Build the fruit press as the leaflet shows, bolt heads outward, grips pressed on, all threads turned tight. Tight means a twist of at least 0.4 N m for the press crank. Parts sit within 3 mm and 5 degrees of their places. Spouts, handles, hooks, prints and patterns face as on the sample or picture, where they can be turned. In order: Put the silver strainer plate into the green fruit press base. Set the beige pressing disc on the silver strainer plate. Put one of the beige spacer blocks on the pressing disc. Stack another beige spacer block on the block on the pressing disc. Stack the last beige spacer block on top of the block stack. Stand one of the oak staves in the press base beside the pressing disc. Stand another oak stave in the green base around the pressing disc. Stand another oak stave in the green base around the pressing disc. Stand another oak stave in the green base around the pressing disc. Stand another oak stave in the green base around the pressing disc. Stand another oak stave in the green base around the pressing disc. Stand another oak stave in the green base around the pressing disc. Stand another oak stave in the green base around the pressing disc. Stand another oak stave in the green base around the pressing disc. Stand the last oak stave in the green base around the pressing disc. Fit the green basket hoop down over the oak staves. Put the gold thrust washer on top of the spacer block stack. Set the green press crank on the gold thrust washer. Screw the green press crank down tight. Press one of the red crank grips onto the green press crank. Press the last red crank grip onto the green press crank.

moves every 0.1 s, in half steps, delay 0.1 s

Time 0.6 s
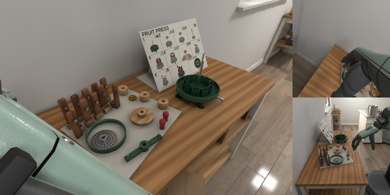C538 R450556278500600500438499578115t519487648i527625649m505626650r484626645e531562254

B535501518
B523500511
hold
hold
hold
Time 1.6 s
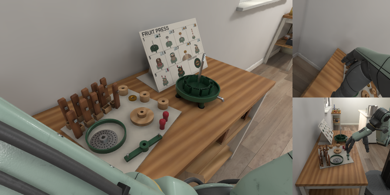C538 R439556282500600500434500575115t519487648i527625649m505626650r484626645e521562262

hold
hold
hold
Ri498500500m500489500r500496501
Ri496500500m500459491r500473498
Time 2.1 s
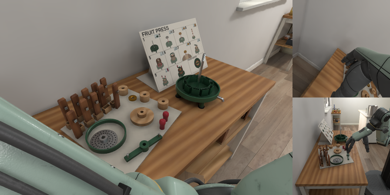C538 R439556282500600500434500575115t519487648i527625649m505626650r484626645e521562262

Ri494500499m501435465r501432476
Ri494500499m503441446r502429446
Rm501468455r503454439
Rm501491473r502487457
Rm501499490r501501485
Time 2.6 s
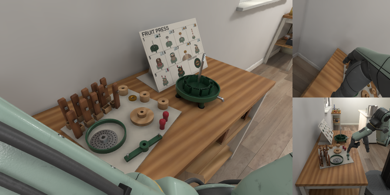C538 R439556282500600500434500575083t519487647i520625648m507553597r486548590e521562262

Rm500500494r500500495
hold
Rr500499498
hold
R505512513
R513536540496500503500
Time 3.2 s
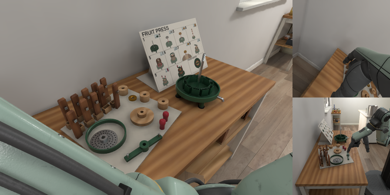C538 R439556282500600500434500575083t519487647i520625648m507553589r486548580e521562262

R519558563495500505500t500503501i500490502
R524568577493502508500t500506501i500487502
R525570581494502509500t500509501i500485501
R525572581492502512500t500511500i500488500
R525574581492502512500t500511500i500489500
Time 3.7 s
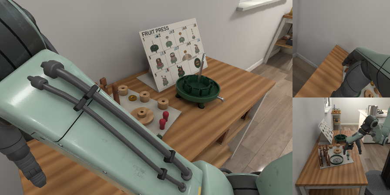C538 R444571298495600495434501576071t520493649i520612650m507553589r487548580e535568269

R525574583492502512500t500511500i500490500
R525574583492502512500t500511500i500489500
R525574583493502514500t500511500i500489500
R525574583493502514500t500511500i500489500
R525574581492502512500t500511500i500495500
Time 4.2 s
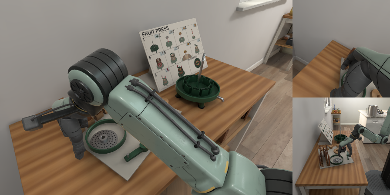C538 R450591320485598487435500576045t520510649i520595650m507553589r487548580e551573272

R525574581492502512500t500511500i500496500
R525576583494502509500t500501500i500497500
R523572581496502509500t500505499i501490499m500500498r500500498
R521566573497500507500t499500500i500499500m500500501r500501500
R516550556499500504500t499500500r500500501
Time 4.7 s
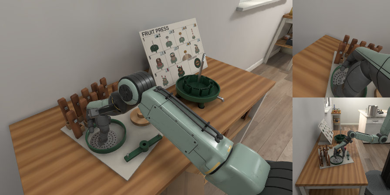C538 R457612342475595479436500577030t520520649i520587650m507553589r487548579e556573276

R508524529500502502500t500502500r500500501
hold
hold
hold
hold
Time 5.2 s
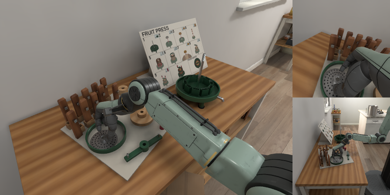C538 R459618350473594478436500577027t519524648i520588650m508553590r487548580e555573279

R498506498
R497512496t500501500i499499500
R497520496t500504500i500496500
R500522498i500495500
R500518500t500504500i500495500
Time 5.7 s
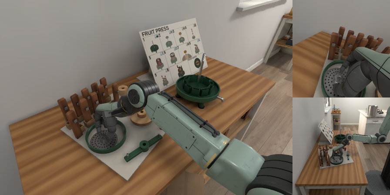C538 R458621349473594479436500577026t520525648i520587650m508553590r487548580e556573278

R500510502t500503500i500495500
R500504500t500503500i500495500
Rt500503500i501495500
Rt500503500i501495500
Rt500503500i500499500
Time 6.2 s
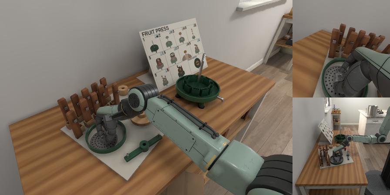C538 R458623349473594479436500577018t520530648i520580650m508553590r487548580e556573278

Rt499504500
Rt499504500
R500500500t500504500
R500490500t500505500
R503476505t500503499i501495499
R516454527t500509498i501488497m500500497r500500497
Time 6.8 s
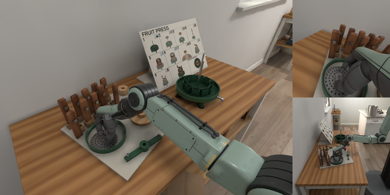C538 R459622349473594479436500577014t520534649i520580651m508553590r487548580e556573278

R533436552502502500500t500509497m500499496r500500496
R552432561502504500500t500508498i501491498
R564434560500506500500t499495502i499506502m500500502r500500502
R571438559500508500500t499496502i499504502
R575442556500508498500t499498502i499502502
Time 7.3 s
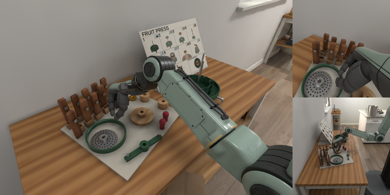C538 R471605363472594481440498580003t520540648i521571649m508552588r487548577e556572283

R579446553500508498500t500504501
R579446553502508498500t500505500i500496500r500500501
R580446553502510498500t500506500i500495500
R582448552500510498500t500506500i500495500
R582448552500510498500t500505500i500495500
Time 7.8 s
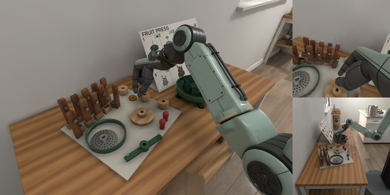C538 R493590378471594484447498585000t519544649i522569650m508553589r487548580e559571289

R580448553500512498500t500505500i501495500
R582450552500512498500t501504499i501495499
R583450554500510498500t501511496i502488496m500500497r500500497
R582452552500510498500t502519493i503481493m500500496r500500496
R584454552500512498500t501512496i502488496
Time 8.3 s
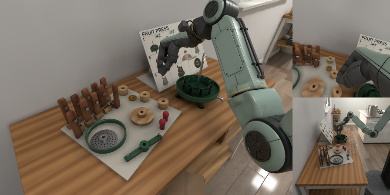C538 R516576392471595487456499590000t520549648i522563650m508553588r487549578e563567300

R584454552500512498500t501503499i501497499m500500496r500500496
R585456554500510500500t501503499i501498499m500500496
R587462555500510500500t500503499r500500497
R590470557500510500500t500503499m500500497r500501498
R592478558500508500500m500500499
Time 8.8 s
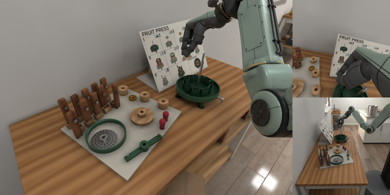C538 R540564407469595490465499594000t519549648i523564650m508553582r487549573e571561314

R590492557500508500500i500497499
R580510551498506502500m500500501
R566522541498504502500r500500501
R536518525
R510506508502502500500
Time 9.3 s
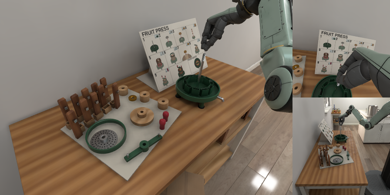C538 R562565421467594489470500595000t519549648i522564650m508553582r487549573e581554324

hold
hold
hold
hold
R476502485500498500500
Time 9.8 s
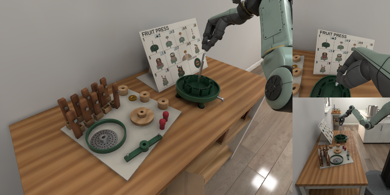C538 R562566421467594490471499596000t519549648i522564650m508553582r487550573e581554324

R448506466i501498499
R427514452500496500500t501502498
R419524443500494500500
R416532442500494500500t500502499
R416536442500494500500i500498500
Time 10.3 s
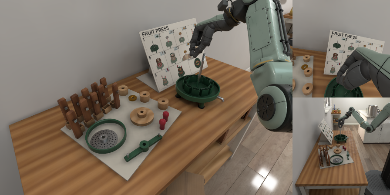C538 R545570410467594490467499595000t520548647i523564650m508553582r487550573e575560316

R416540442500492500500t500496501i499504501m500500502r500500501
R418542441498492500500t500483501i498516501m500500505r500499504
R418544441498494502500t500475501i497523500m500500507r500499506
R418544441500494502500t500479500i497521499
R418544441500494500500r500500503
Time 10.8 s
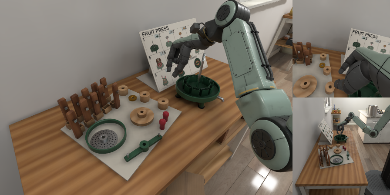C538 R522581394468594487462499592017t519530649i521581651m508553588r487548578e567568300

R419544443500494500500m500500501
R419546443500492502500t500499500
R418546441500494502500
R418546441500494500500
R421546443500494500500t500501500
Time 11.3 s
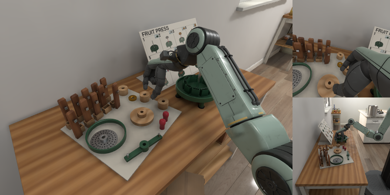C538 R499594378469594486456499590029t519523649i520589650m508553589r487549580e563572286

R421546443498494502500
R419546443498494502500
R419548443500494502500
R421546443500494502500
R421546445500494500500
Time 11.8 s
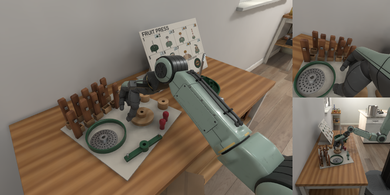C538 R477607362470594483451500587028t519524648i520589650m508553589r487549580e560573278

R424546448500494500500
R433540455500496502500
R447530462500498502500
R471516479
hold
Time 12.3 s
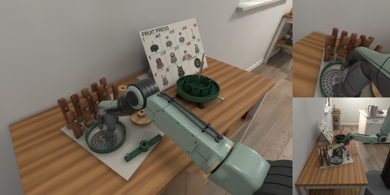C538 R459617349471594482447500585028t519524648i520589650m508553589r487549580e557573276

hold
hold
hold
hold
R500506500500498500500
R500514500t500501500
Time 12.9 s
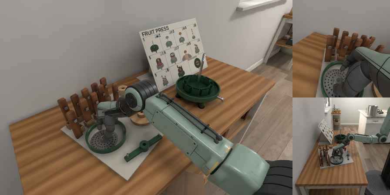C538 R459618349471594482447499585028t519524648i520589650m508553589r487549580e557573276

R500522500t500504500i500497500
R500526500
R500520500t500504500
R500510500t500504500i500497500
Ri500497500
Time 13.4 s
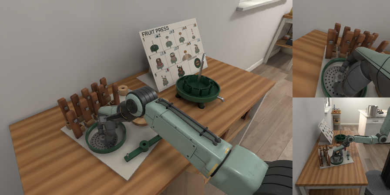C538 R459623349471594482447499585023t520528648i520587650m508552589r487549580e557573276

Rt500503500i500497500
Rt500504500i500497500
Ri500497500
Rt500504500i500497500
Rt499504500i500496500
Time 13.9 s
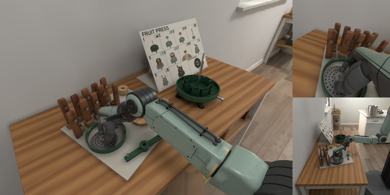C538 R459623349471594482447499585016t520533649i520583650m508552589r487549580e557573276

Rt499501500
Rt499499500i500496500
Rt500501500i500499500
Rt500508498i501493498m500500499r500500499
Rt501516496i502487496m500500496r500500496
Rt502520494i503482495
Rt501516496i502486496m500500496r500500496
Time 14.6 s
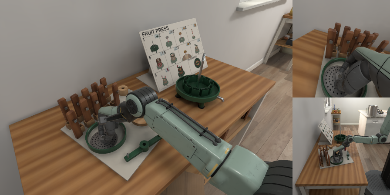C538 R459623349471594482447499585011t520536648i521579650m508553587r487549577e557573276

Rt500509498i501491498m500500496r500500497
Rt500507498i500493498m500500496r500500497
Rm500500496r500500497
R500496500m500500496r500501497
R500488500m500500496r500501497
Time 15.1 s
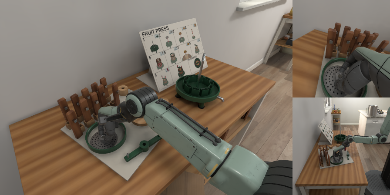C538 R459623349471594482447499585012t520535648i520579650m508553581r487549572e557573276

R500474500t501509498i501491498m500500497r500501497
R500464500t502511498i502489498m500501497r500501497
R500458502t502513497i502488497
R500460502t502514496i502486496r500502498
R500474500t502516495i502484495
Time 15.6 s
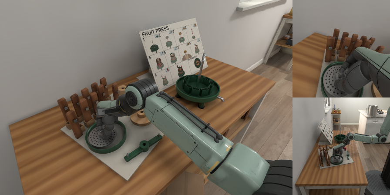C538 R459615349471594482447499585012t519536648i521579650m508554576r487550568e557573276

Rt502518495i502482495
R500498500
Ri503483495
R505496503
R526482519
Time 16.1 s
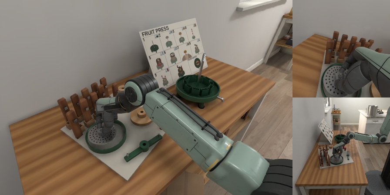C538 R459613349471594482447499585011t519536648i520579650m508554576r487552567e556573276

R551464536500502500500
R569454547500504500500
R579450553500504500500
R581448555500504498500
R579446555500506498500
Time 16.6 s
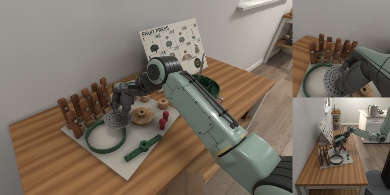C538 R475603361470594483449499586011t519536648i521579650m508554576r487552567e559573278

R579446555500506498500
R579448557502506498500
R579448557502508498500
R579448557500508498500
R579446557500506498500
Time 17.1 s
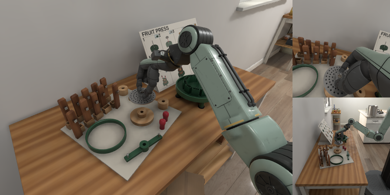C538 R497589376470594486455499589011t519536648i521579650m508554576r487552567e561572285

R581446557502506498500
R581448557502508498500t503517495
R579450555500508500500
R579450557500508500500
R581452557500508498500
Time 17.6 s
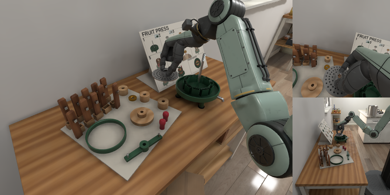C538 R520575391469594488461499592011t520536648i521579650m508554576r487552567e564568298

R584454558500506498500
R584458558500506500500
R584464560500506500500
R586470560500506500500
R586480560500506500500
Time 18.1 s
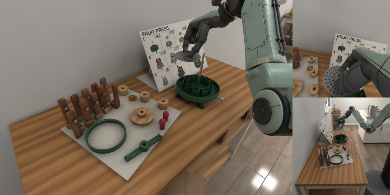C538 R543564408468594489467499594011t520536648i521579650m508554576r487552567e572561314

R581494557500506500500
R569512549
R552522536500504502500
R528516519
hold
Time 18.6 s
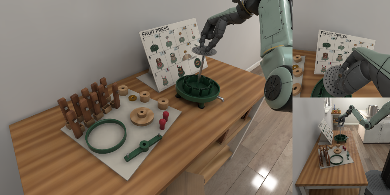C538 R562566421466594490471500596011t520536648i521579650m508554576r487552567e581554324

hold
hold
hold
Rt504518495
R500500498502500498500
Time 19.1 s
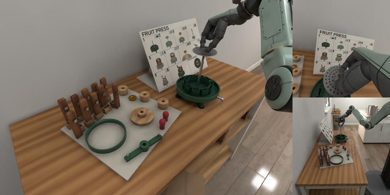C538 R562566421467594490471500596011t520536648i521579650m508554576r487552567e581554324

R499502496
R499504496502500498500
R500506498
R500508500
R500514500
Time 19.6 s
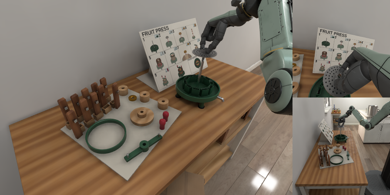C538 R562568421468595491471499596011t521536649i521579650m508554576r487552567e581555323

R500522500
R500532500
R500544500
R500560498t501518495
R500570498
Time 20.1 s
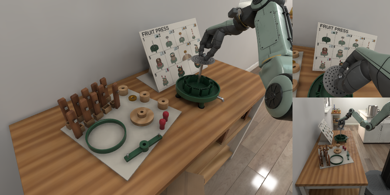C538 R562577421468594491471499596011t522536649i521579650m508554576r487552567e580556320

R500576498
R500574500
R500574500
R500574498
R500570500
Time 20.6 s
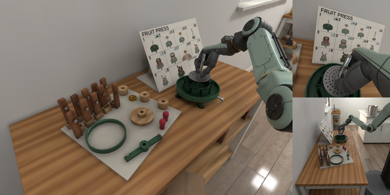C538 R562598421468594491471499596011t521536649i521579650m508554576r487552567e580560315

R500562500
R502550498
R502534498
R500518500
R500508500
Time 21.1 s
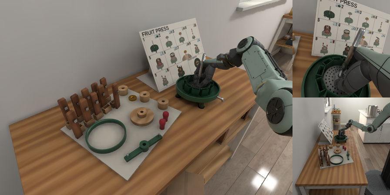C538 R562613421468594491471499596011t520536649i521579650m508554576r487552567e579561313

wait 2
Rt502513496i502487496
Rt500505499i500495499
Rt500499500i500501500
hold
Rt500499500i500501500
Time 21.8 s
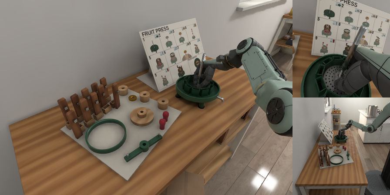C538 R562613421468594491471499596013t520535649i520580650m508554576r487552567e579561313

Rt500499500
Rt500497500i500502500
Rt500492500i499506500m500499504r500498503
Rt499494500m500499508r500497507
Ri499503500m500498509r500497509
R500496500i500499500m500500507r500498508
R500490500m500500506r500500506
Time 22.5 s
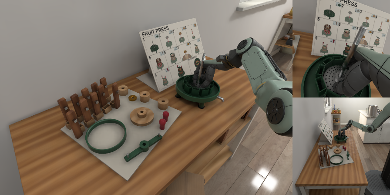C538 R562613421468594491471499596023t520528649i520587650m508552583r487549573e579561313

R500482500m500500503
R500470500m500500503r500500502
R507456503
R528432515500498500500
R542414524498496502500
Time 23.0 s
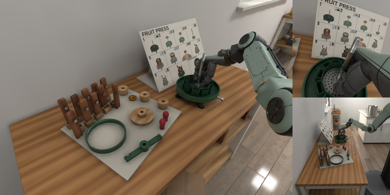C538 R563606421468595492471499596022t519527649i520585650m508552589r487548580e580561314

R535398521498494502500
R514396507500494500500
R486402493500494498500
R457418480500494498500t500498500i500502500
R428442468500496498500t500494500i499505500
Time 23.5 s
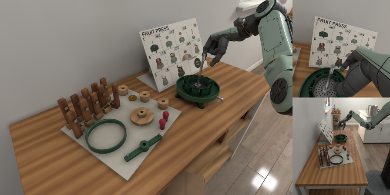C538 R568580424469594490467499594022t519527649i520585650m508552589r487548580e583555322

R407472458500496498500t500492500i499507500
R402500453t500494500
R405520448i500503500
R411538447498502502500
R416548448
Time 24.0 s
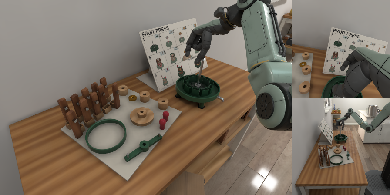C538 R545574412471595490464499593033t519520649i519592650m508552590r487548580e573560315

R420554447498502502500
R421558447
R424560448500504502500
R424562448500504502500
R426562448498504502500
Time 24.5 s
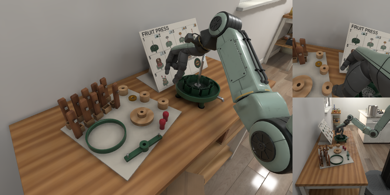C538 R522589398469595490467499594033t519520649i519593650m508552590r487548580e566569298

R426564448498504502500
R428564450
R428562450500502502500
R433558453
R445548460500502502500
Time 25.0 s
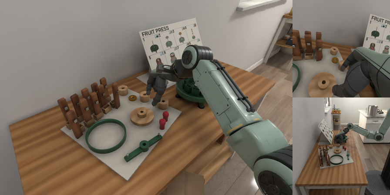C538 R502607384468594490470500595033t519520649i519593650m508552590r487548580e563573283

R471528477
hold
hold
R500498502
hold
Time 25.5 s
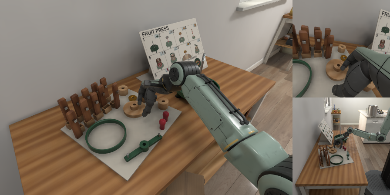C538 R494613379467594491471499596033t519520649i519593650m508552590r487548580e563573280

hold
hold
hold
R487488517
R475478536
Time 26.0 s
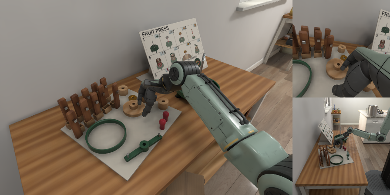C538 R494613379467594491471499596034t519520649i519593650m508552590r487548580e562573280

R469482547
R467496548
R470510541
R476520530
R485514515
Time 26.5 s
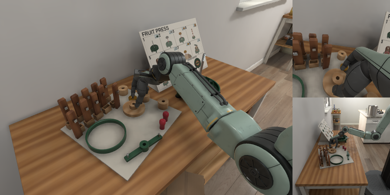C538 R485612391467594490470500596034t519520649i519593650m508552590r487548580e556570292

R495504505
hold
hold
hold
hold
R500502498
